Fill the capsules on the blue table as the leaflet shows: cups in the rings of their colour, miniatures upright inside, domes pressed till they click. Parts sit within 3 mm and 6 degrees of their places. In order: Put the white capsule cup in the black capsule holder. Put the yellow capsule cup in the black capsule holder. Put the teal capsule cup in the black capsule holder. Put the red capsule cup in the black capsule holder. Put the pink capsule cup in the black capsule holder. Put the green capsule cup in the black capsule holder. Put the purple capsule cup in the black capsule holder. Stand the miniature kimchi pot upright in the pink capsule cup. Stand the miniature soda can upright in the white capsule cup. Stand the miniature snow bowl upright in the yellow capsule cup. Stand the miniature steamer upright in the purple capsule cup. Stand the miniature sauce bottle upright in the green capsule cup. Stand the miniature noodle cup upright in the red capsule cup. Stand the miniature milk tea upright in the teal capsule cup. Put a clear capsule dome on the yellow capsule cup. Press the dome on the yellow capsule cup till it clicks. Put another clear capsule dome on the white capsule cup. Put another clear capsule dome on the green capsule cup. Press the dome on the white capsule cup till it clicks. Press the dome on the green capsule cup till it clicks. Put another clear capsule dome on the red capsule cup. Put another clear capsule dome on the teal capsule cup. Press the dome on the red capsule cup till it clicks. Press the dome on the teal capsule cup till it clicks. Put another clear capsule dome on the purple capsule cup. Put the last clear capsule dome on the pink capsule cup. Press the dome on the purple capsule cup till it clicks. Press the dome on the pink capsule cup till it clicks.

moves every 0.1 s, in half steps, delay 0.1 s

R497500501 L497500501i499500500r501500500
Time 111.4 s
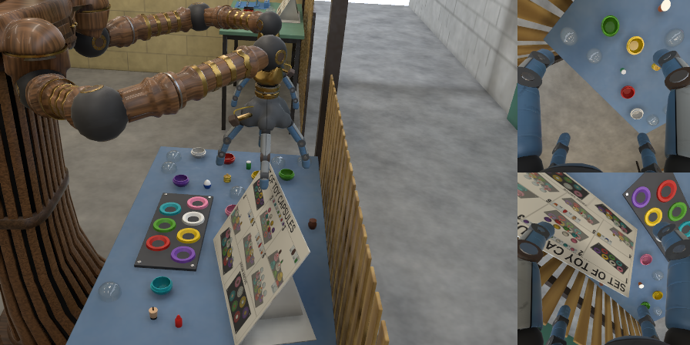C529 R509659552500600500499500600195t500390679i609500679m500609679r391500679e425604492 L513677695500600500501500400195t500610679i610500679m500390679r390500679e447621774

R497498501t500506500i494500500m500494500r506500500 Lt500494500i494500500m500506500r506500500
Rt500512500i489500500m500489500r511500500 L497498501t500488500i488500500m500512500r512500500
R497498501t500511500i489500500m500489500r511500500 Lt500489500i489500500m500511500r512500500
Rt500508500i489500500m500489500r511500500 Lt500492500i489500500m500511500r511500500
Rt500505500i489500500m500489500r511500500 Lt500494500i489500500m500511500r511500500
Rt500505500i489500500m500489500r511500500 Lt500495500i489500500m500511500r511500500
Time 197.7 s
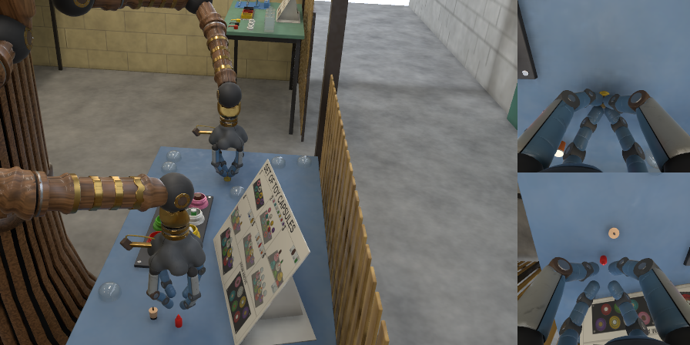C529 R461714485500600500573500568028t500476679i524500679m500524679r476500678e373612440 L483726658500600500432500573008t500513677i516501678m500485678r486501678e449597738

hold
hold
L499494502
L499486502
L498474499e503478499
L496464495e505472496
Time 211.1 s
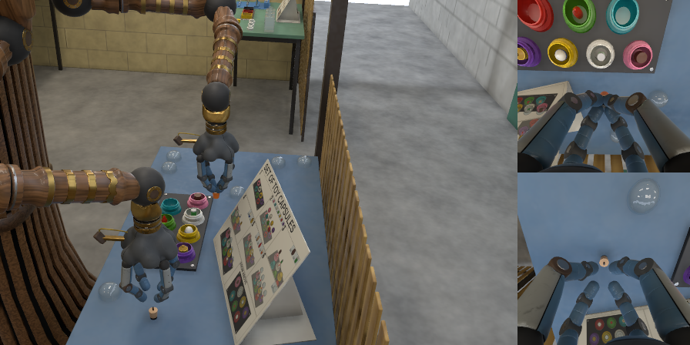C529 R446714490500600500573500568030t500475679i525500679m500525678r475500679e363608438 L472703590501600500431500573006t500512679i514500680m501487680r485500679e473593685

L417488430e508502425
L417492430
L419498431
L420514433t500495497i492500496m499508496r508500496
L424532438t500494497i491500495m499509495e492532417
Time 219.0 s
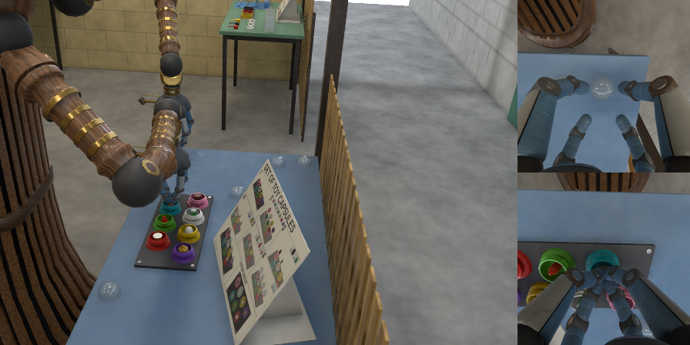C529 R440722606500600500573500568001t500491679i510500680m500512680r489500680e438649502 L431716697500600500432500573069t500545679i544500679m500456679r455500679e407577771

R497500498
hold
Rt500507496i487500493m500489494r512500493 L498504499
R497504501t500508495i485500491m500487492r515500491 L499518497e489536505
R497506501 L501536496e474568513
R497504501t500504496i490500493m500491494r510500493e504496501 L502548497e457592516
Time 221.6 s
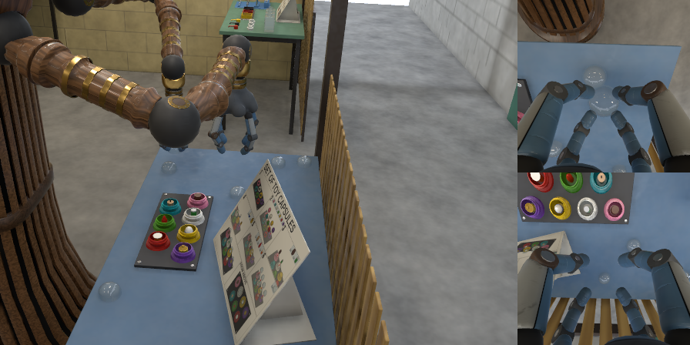C529 R494672606499600500573501569070t500455679i545500678m500545679r455500678e461611510 L436711673500600500431500573045t500533679i534500679m500469679r468500679e418601764

R590454499e518464530 L520496390
R592454498e519460535 L522498391
R590456499e518460537 L522500391
R583460499e515466537 L519502392
R572464498e512472535 L519502392
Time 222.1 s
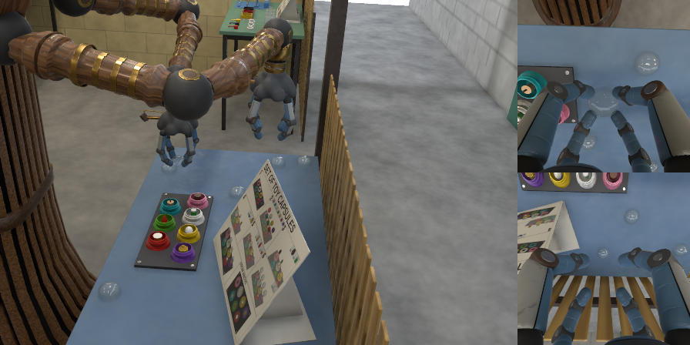C529 R520659607499600500573501569070t500455679i545500678m500545679r455500678e466600520 L443711643499600500431499573045t500533679i534500679m500469679r468500679e443614740

R550476498e509478528 L521500393
R528486498 L522500391
R510494500 L520500390
R501498498 L519500392e545522397
L521500393e540514396
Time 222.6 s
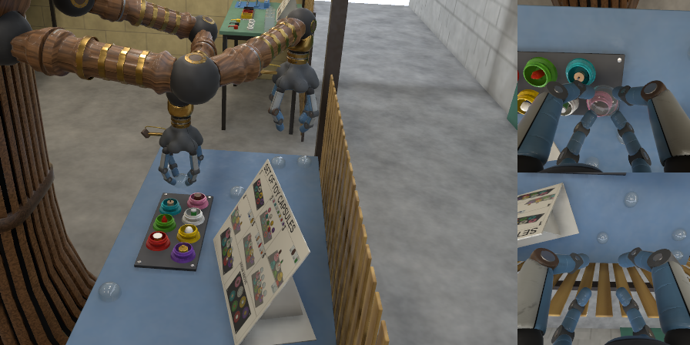C529 R530654607499600500573501569070t500455679i545500678m500545679r455500678e468596524 L449711612499600501431499573045t500533679i534500679m500469679r468500679e459623711

L521500393e533512396
L522502394e525514398
L522506394m501513494e519512399
L520512397e514510403
L518518408e507512412
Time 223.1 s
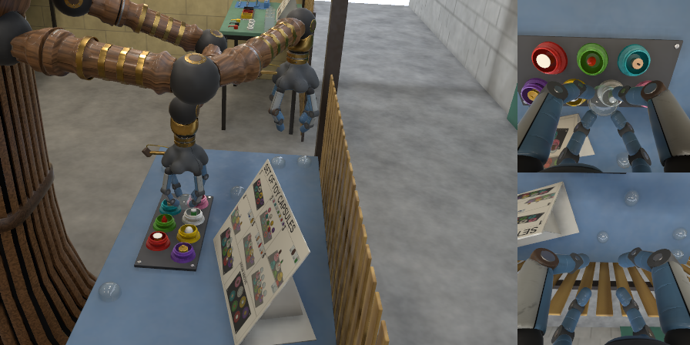C529 R530654606500600500573500568070t500455679i545500678m500545679r455500678e468596524 L455712582499600501431499573045t500533679i534500679m500469679r468500679e466626681

L513528439e499516441
L506534470e493518471
L502530490e494514491
L500520500
hold
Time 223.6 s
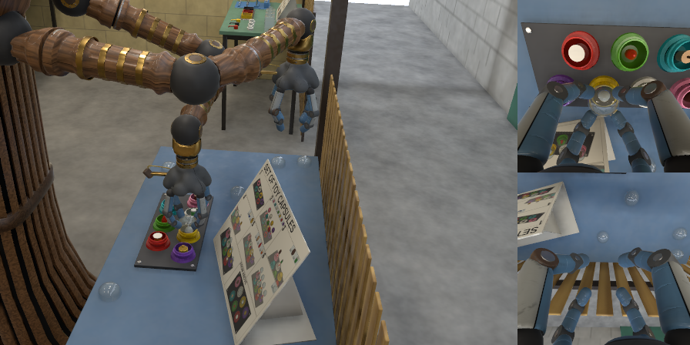C529 R530654606500600500573500568070t500455679i545500678m500545679r455500678e468596524 L458719570500600500431499573045t500533679i534500679m500469679r468500679e465630672

L499502502
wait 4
R496500502 L499500502
hold
R498498503 L499500502
hold
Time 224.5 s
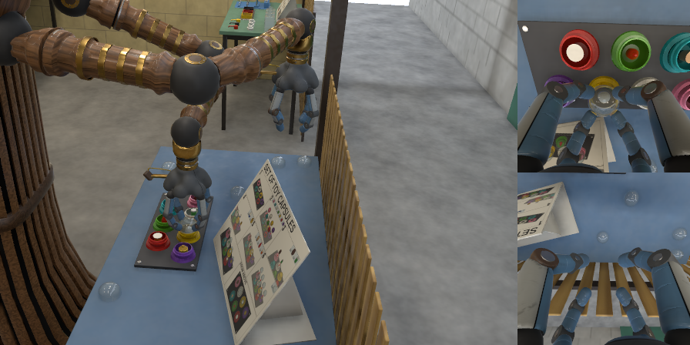C529 R530654607500600500573500568070t500455679i545500678m500545679r455500678e468596524 L458720570500600500432500573045t500533679i534500679m500469679r468500679e465630672

R497500501
Li486500494m502513494r511501495
R497508501 L497502501
R497520501 L496504502
R497544501 L498506503t500495498i493500497m501507497r506501498
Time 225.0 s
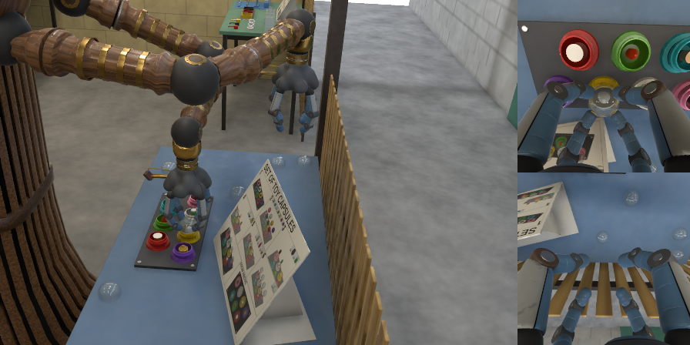C529 R530657607500600500573500568070t500455679i545500678m500545679r455500678e468598524 L458720571500600500432500573045t500533679i534501679m501469679r468500679e465630672

R497572498e496534499 L499508502t500499500i500499500m499500500r500500501
R497592498 L497508501t500501500i501500500m500499500r499500500
R497600498 Lt500502500i501500500m500499500r499500500
R497602498e491552506 L498502499t500502499i502500499m500498499r498500499
R497602498e489548505 L498502499t500502500i503500500m500498500r497500500
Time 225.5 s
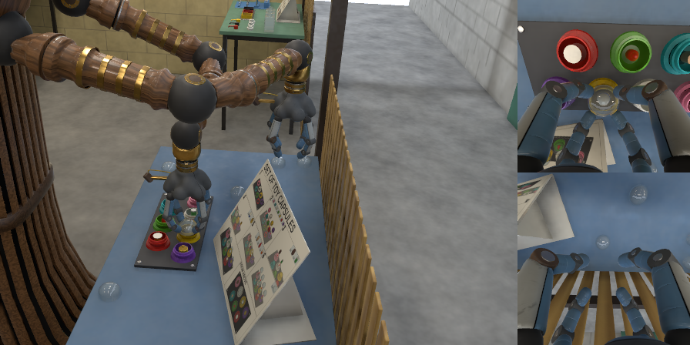C529 R530681606499600500573501568070t500455679i545500678m500545679r455500678e465610525 L458722571500600500432500573050t500536679i536500679m500466679r466500679e464631672

R497604498e489550509 L497496501t500505500i505500500m500493500r494500500
R497604498e486552510 L497486501t500504500i503500500m500494500r495500500
R496598499e488548514 L499480502t500493500i493500500m500506500r506500500
R498588499e488540514 L497482501t500488500i488500500m500510500r510500500
R498570499 L497488501t500492500i492500500m500508500r508500500
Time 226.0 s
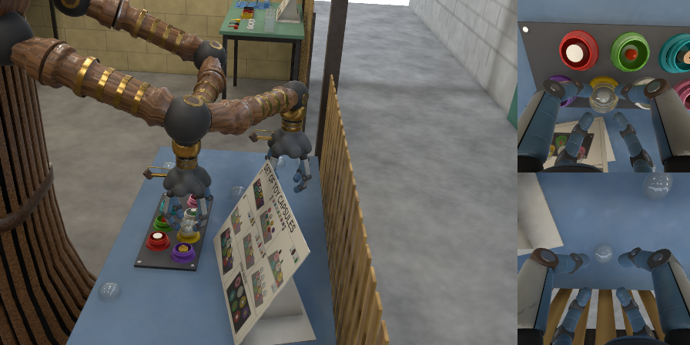C529 R530709606499600500573501568070t500455679i545500678m500545679r455500678e462623528 L458718571500600500432500573046t500532679i534500679m500467680r467500679e465629673

R497544501 Lt500496498i494500497m500507497r507500497
R497524501 L497500501t500498500i497500500m500503500r503500500
L497504501t500498500i497500499m500503499r503500499
L497512501t500496499i494500498m500506498r506500498
L497518501t500499500i499500500m500501500r501500500
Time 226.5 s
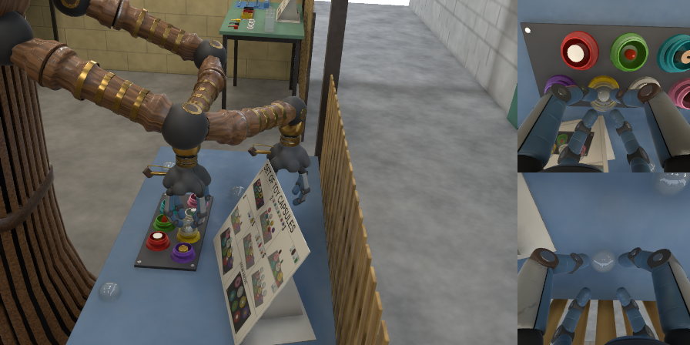C529 R530716605500600500573500568070t500455679i545500678m500545679r455500678e461626529 L458719571500600500431500573033t500526678i526500677m500474678r474500678e465630673

L497518501t500499500i499500500m500502500r501500500
L497522501t500497499i496500499m500505498r505500499
L496526502r505500498
L496524502i495499498
L496510502t500498499i497499499m500503499r504499499
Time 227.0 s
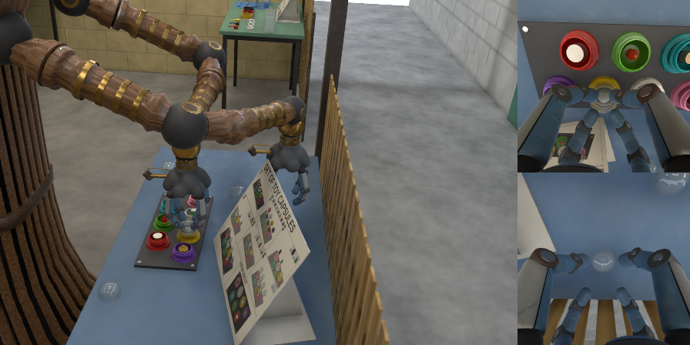C529 R529716606500600500573500568070t500455679i545500678m500545679r455500678e461626530 L458720571500600500431501573031t500526678i526501677m500475678r474501677e464630673

L497484505t500505500i503499500m500496500r497499500e506488502
L491466520t500507501i506499501m500494501r494500501
L484460547t500513501i514500502m500486502r486500502
R496498502 L478472574t500515500i516500501m500483501r483500501
L473486595t500511500e489490590
